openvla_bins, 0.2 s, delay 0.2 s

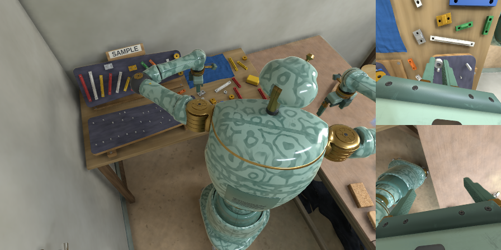R 666 -71 1134, 4 53 84, 95 -29 13, 110. L 55 -197 1300, 6 54 84, 3 84 -54, 17. Base. Camera 1120, -5 -54 -84

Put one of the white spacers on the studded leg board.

128 128 128 128 128 128 255 121 135 136 128 128 129 0 128 128 128
